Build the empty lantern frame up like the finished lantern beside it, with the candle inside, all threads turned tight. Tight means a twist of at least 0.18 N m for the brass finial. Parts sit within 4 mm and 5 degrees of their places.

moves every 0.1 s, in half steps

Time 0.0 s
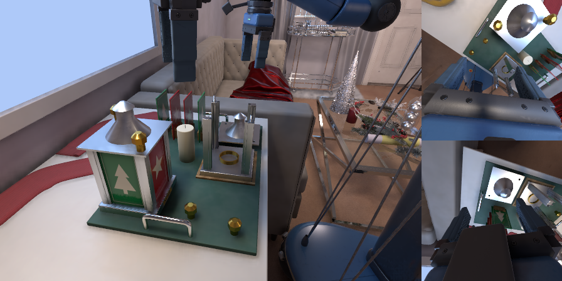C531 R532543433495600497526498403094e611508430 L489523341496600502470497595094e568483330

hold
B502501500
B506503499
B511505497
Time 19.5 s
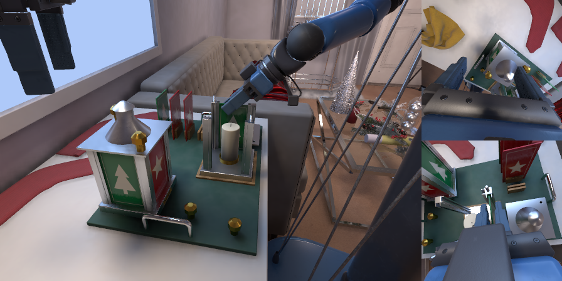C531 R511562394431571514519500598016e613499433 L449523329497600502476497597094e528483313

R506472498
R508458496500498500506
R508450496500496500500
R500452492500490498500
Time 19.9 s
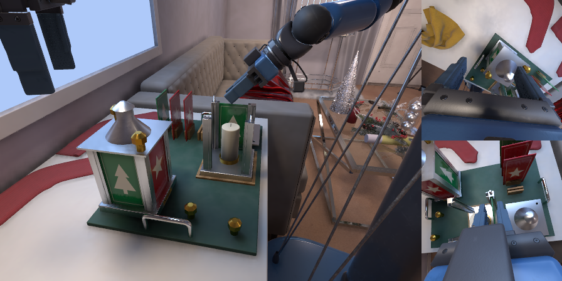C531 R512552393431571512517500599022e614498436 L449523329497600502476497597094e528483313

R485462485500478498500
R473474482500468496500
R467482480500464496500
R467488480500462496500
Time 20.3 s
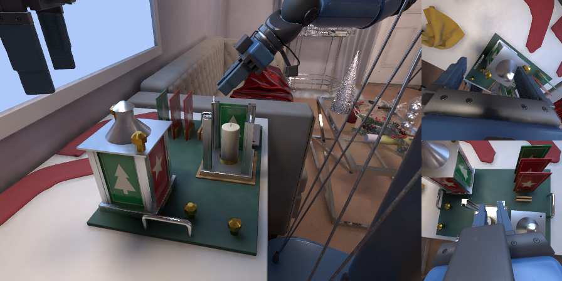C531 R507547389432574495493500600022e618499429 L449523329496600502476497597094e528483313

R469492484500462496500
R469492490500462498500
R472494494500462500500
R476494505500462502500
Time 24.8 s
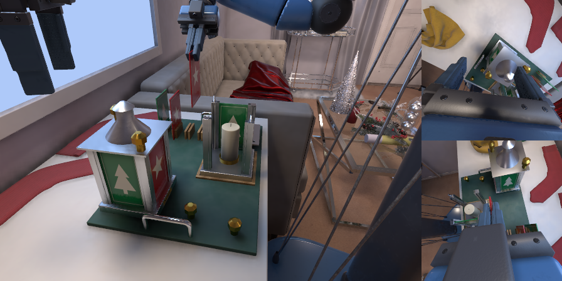C531 R491529396485568428402500520006e572507413 L449523329497600502476497597094e528483313

R550434433500498500500
R562442438502498498500
R574460440502500498500
R584480441502500500500
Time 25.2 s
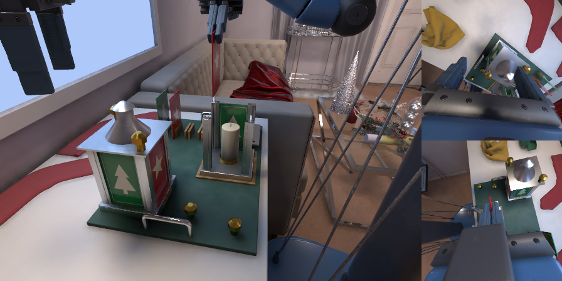C531 R506518382486570430402500520006e584508409 L449523329497600502476497597094e528483313

R587496445502498500500
R585508449502498498500
R568520460502500498500
R548528473502500500500
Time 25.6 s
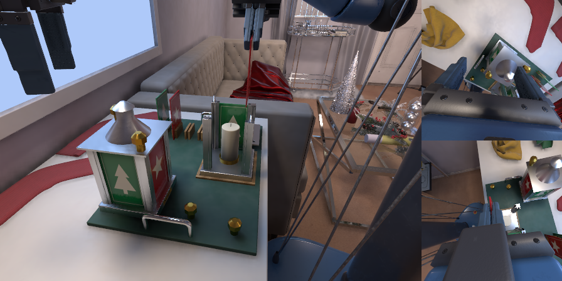C531 R522521372486572432402500520006e604505408 L449523329496600502476497597094e528483313

R525530485
R506526496
R500516500
hold
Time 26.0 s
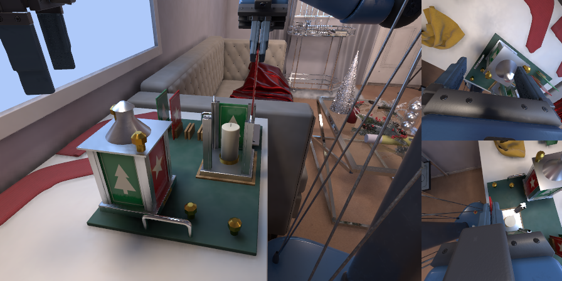C531 R524525371486572432402500520006e610504409 L449523329497600502476497597094e528483313

R500500500
hold
hold
R500504500
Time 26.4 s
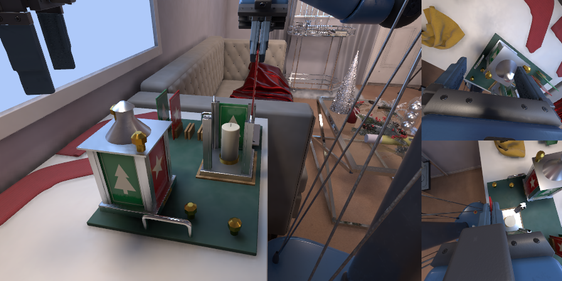C531 R524525371486572432402500520006e609504409 L449523329496600502476497597094e528483313

R500508500
R500510498
R498510496
R500512496
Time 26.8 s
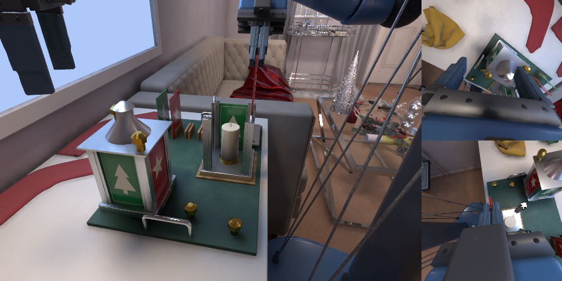C531 R524528371486572432402500520006e610504409 L449523329497600502476497597094e528483313

R500512500
R502518504496500500500
R502526508494500502500
R501532510492500502500
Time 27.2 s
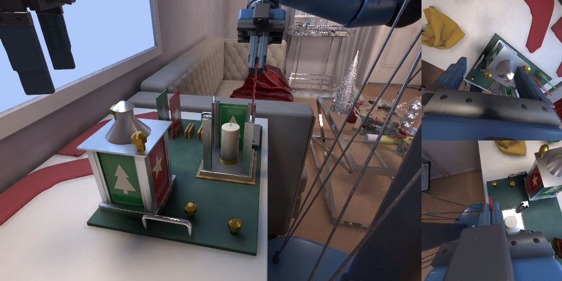C531 R524533372486569429402500519006e611503408 L449523329497600502476497597094e528483313

R501540510492500502500
R502556506
R502570502
R502576502500500500500
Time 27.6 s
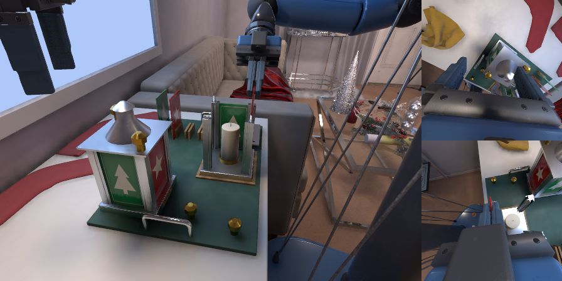C531 R524546373486567427402500519006e612503406 L449523329496600502476497597094e528483313

R500576502
R500566500
R500552500
R500534500
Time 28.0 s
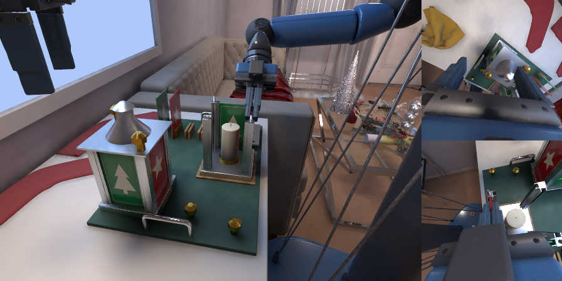C531 R524560373486567427402500519006e610503406 L449523329497600502476497597094e528483313

R502520500
R502508500
R500502500
hold
hold
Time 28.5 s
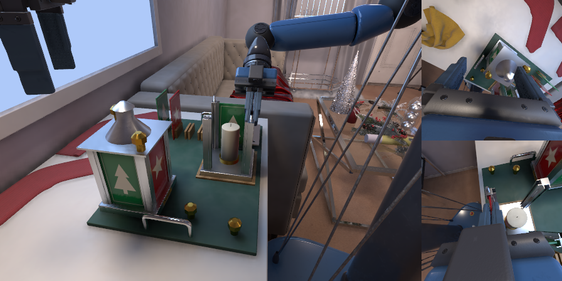C531 R524562373486567427402500519006e610504406 L449523329496600502476497597094e528483313

R500500500500500500510
hold
hold
hold
hold
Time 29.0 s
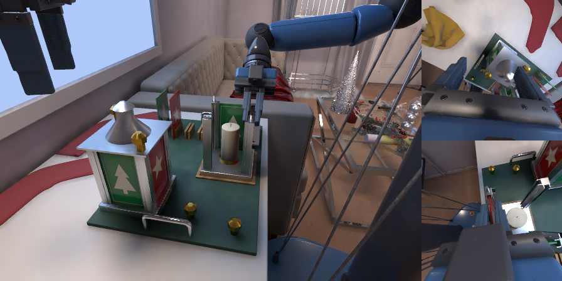C531 R524562373486567427402500519016e610504406 L449523329497600502476497597094e528483313

hold
R502496500
R502482504
R501464510500500500506
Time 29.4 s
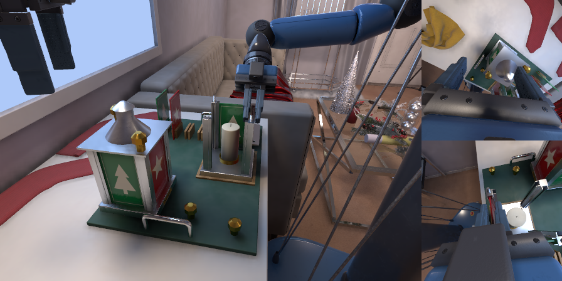C531 R525559373486567427402500519016e610503406 L449523329497600502476497597094e528483313

R495440516
R487422521
R463424524502500500500
R434436524
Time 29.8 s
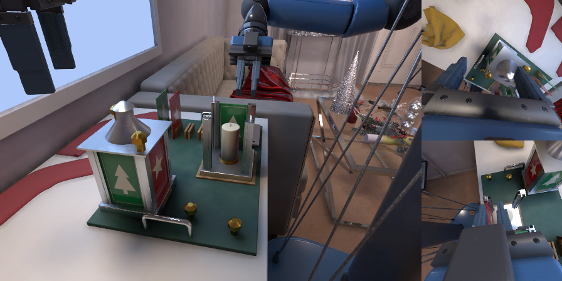C531 R519543378485568428402500520022e607504404 L450523329496600502476497597094e528483313

R414454525502500498500
R406472529502500498500
R409492543
R418508557
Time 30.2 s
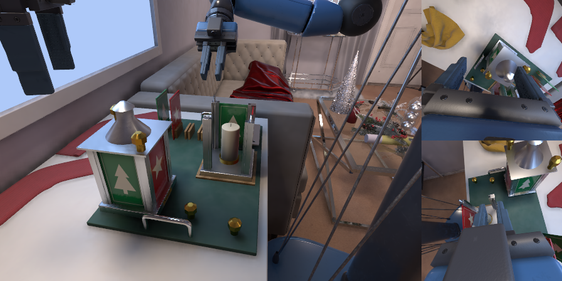C531 R499539386486568428402501519022e587508408 L449523329497600502476497597094e528483313

R432522566
R444534573
R449542577
R453544579500500502500
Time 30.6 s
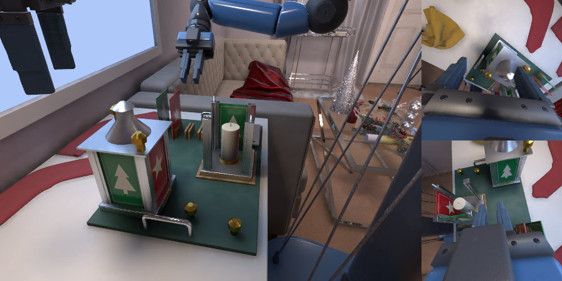C531 R486547403486568428402501519022e570507414 L449523329496600502476497597094e528483313

R455544580
R457542578500502500500
R460536570
R467526558500500500500
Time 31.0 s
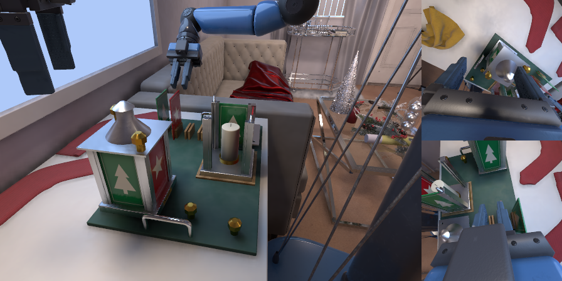C531 R477556419486567427402501519022e556503423 L449523329496600502476497597094e528483313

R476516541
R484508525
R493504510
R500500502
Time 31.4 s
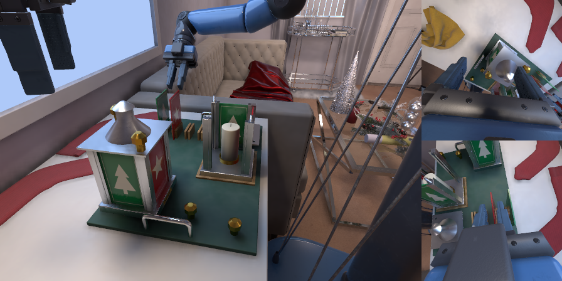C531 R474557424486567427402501519022e550500428 L449523329497600502476497597094e528483313

hold
hold
R498510492
R497522484
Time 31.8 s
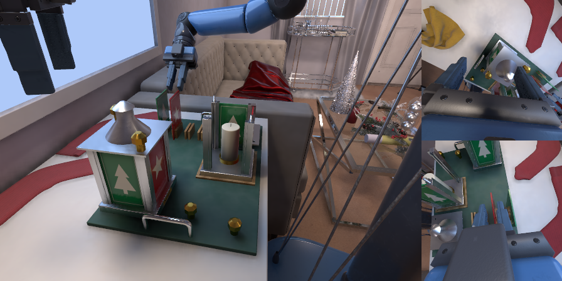C531 R474559423486567427402500519022e550500428 L449523329497600502476497597094e528483313

R495530478
R496532474
R495526480
R497518486500500500478
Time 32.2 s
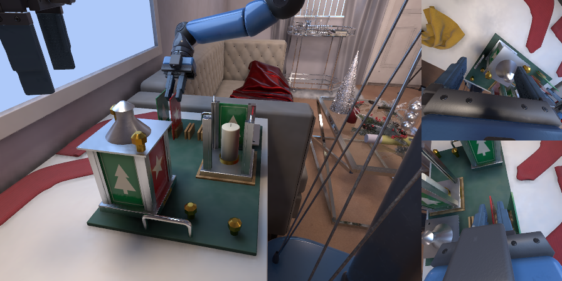C531 R472565418486567427402501519022e548500427 L449523329497600502476497597094e528483313

R498508492
R500504498
hold
hold
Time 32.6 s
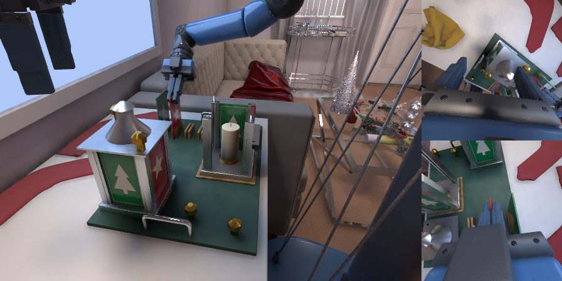C531 R472566417486567427402501519006e548500427 L449523329497600502476497597094e528483313

hold
R500482500
R502460498
R502438496
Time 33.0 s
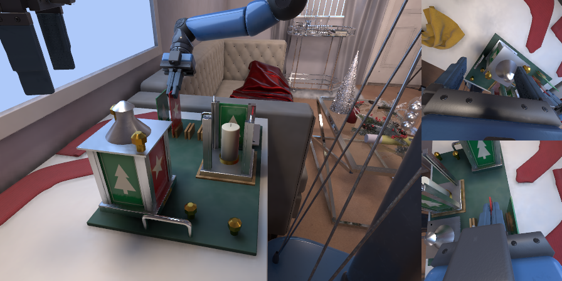C531 R472560417486567427402501519006e549500426 L449523329497600502476497597094e528483313

R506422492
R518416473500500500500
R531422452502500500500
R542432436502500500500
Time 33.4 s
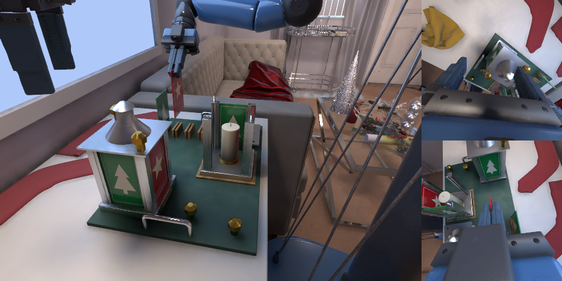C531 R477543410485569429402500520006e557504421 L449523329497600502476497597094e528483313

R546440427502498498500
R547444425504498498500
R547446425504500498500
R547448425502500500500
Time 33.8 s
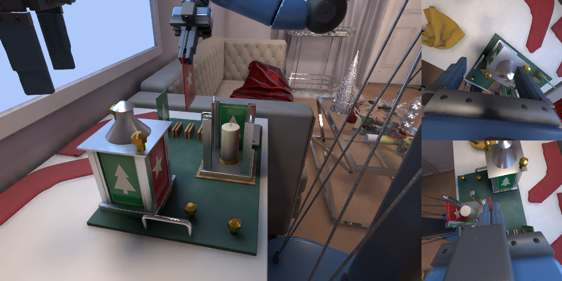C531 R487531394486572432402500520006e569507413 L449523329497600502476497597094e528483313

R548450427502498500500
R548456431
R546466437
R535484450
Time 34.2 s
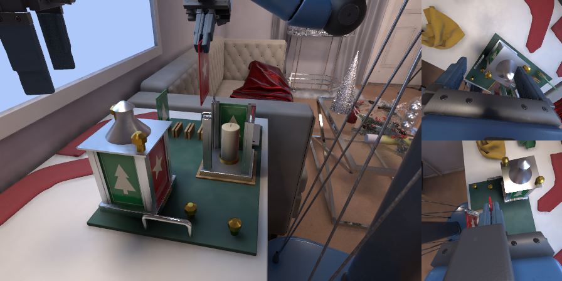C531 R497522379486572432402500519006e579508410 L449523329497600502476497597094e528483313

R524500467
R511514483
R504520494
R500514500
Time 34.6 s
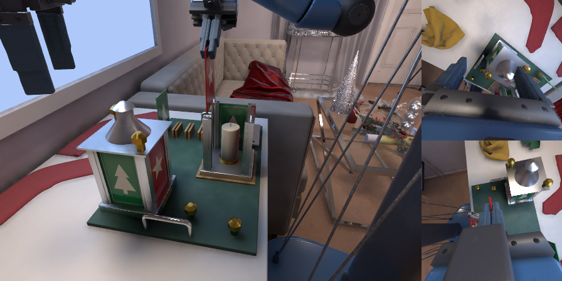C531 R500525376487572432402500519006e583508409 L449523329497600502476497597094e528483313

R500504502
hold
hold
R500504500
R500508500
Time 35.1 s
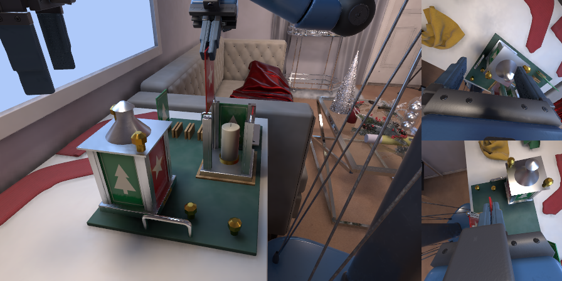C531 R500526376487572432402500519006e583508409 L449523329497600502476497597094e528483313

R500510498
R500510494
R500510496
R502512500
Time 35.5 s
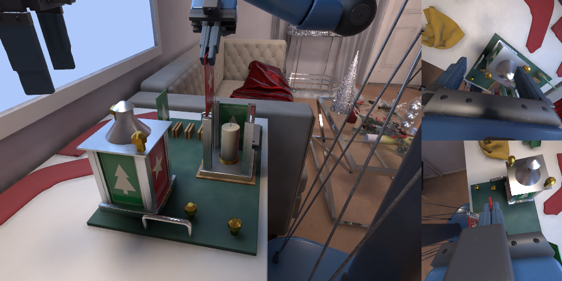C531 R499528375487572432402500519006e584508409 L449523329497600502476497597094e528483313

R502520504496500500500
R502526508492500502500
R501532512492502502500
R501542512492502502500
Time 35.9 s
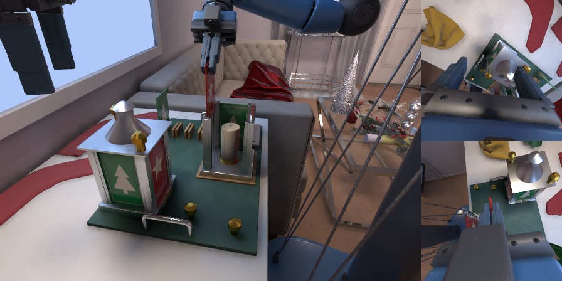C531 R500534377486569429402500520006e586508409 L449523329497600502476497597094e528483313

R502556506
R502568502
R500576500
R500578500
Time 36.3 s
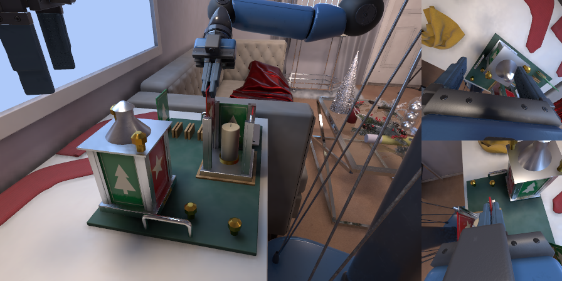C531 R500549378486567427402500520006e587508409 L449523329496600502476497597094e528483313

R500566500
R500550502
R502534502
R502520500
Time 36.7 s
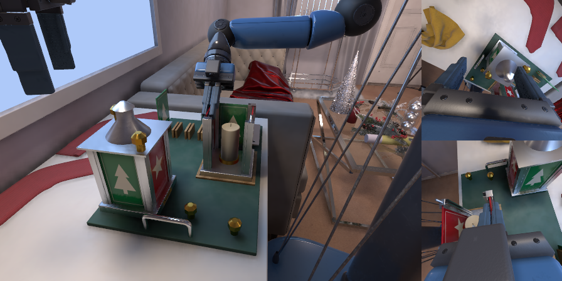C531 R500561378485567427402500520006e586508409 L449523329497600502476497597094e528483313

R500510500
R500502500
hold
hold
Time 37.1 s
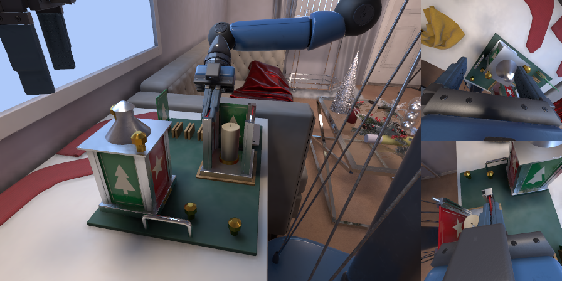C531 R500562378485567427402500520006e586508409 L449523329496600502476497597094e528483313

R500500500500498500510
hold
hold
hold
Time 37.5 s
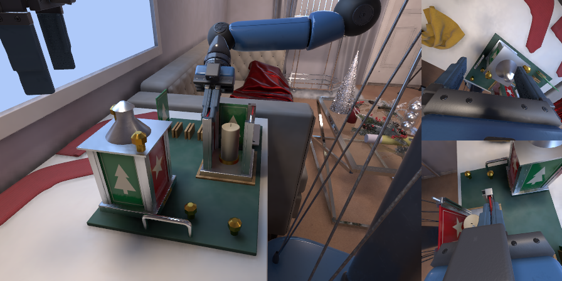C531 R500562378486567427402500519011e586508409 L449523329497600502476497597094e528483313

hold
hold
R500496500
R502482504
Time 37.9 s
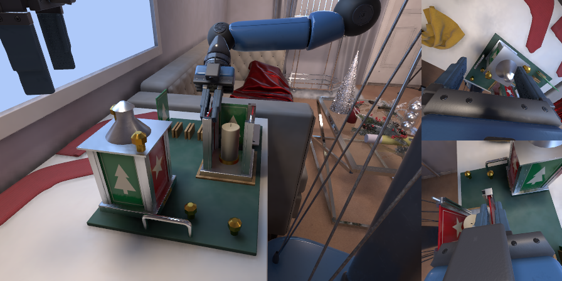C531 R500562378486567427402500519016e586508409 L449523329497600502476497597094e528483313

R501462510500502500506
R499438522
R492426534502500498500
R473440552502502498500
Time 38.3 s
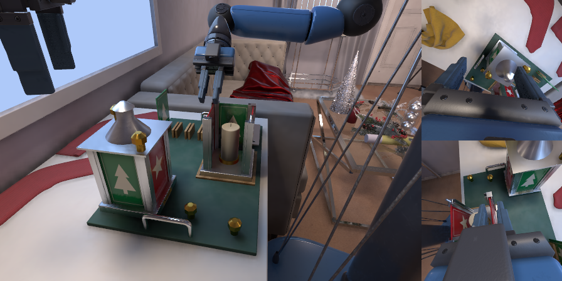C531 R499549382485568428402500520022e586508409 L449523329496600502476497597094e528483313

R454466569504502498500
R439492579
R433512582504500500500
R431524580
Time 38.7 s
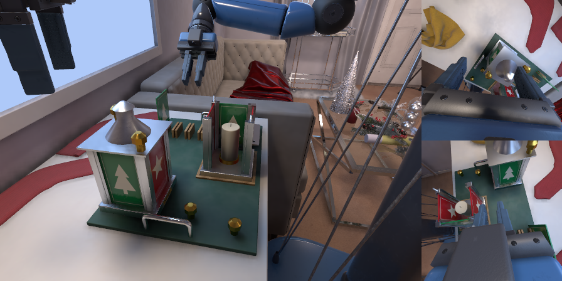C531 R487546399485569429402500521022e571507413 L449523329496600502476497597094e528483313

R433530578502498500500
R435530576
R436530574504498500500
R442528567
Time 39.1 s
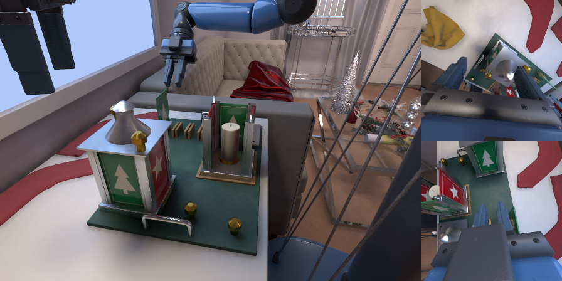C531 R472553416486570430402500519022e552502424 L449523329496600502476497597094e528483313

R451522555
R466516540
R479510525
R491504510
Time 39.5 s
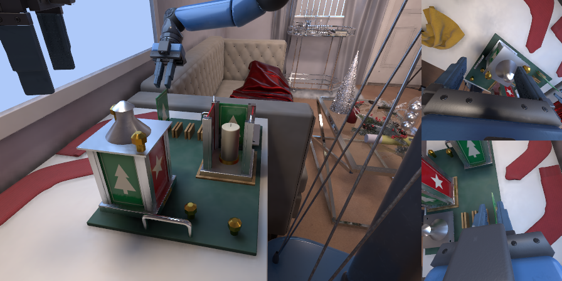C531 R464557426487570430402500519022e540495431 L449523329497600502476497597094e528483313

hold
hold
hold
R500500500
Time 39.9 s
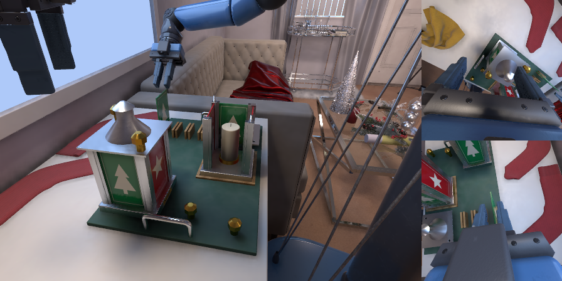C531 R463557426486571431402500519022e540495431 L449523329496600502476497597094e528483313

hold
R500506496
R499514490
R497524482
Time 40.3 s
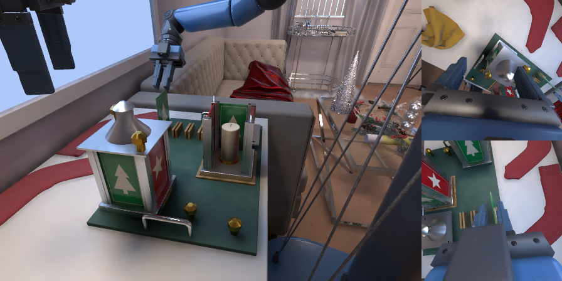C531 R463559425486571430402500519022e540495431 L449523329497600502476497597094e528483313

R495532478
R497532478
R497524484
R499514490500500500478
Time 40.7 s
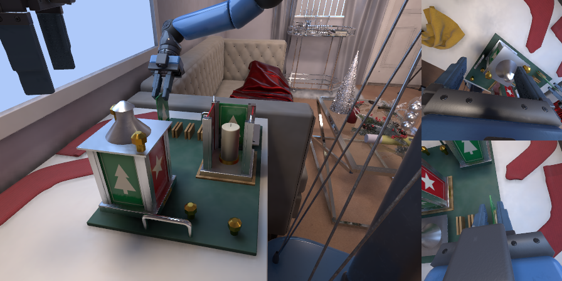C531 R462565420486570430402500519022e538494430 L449523329497600502476497597094e528483313

R500506496
hold
R500500500
hold
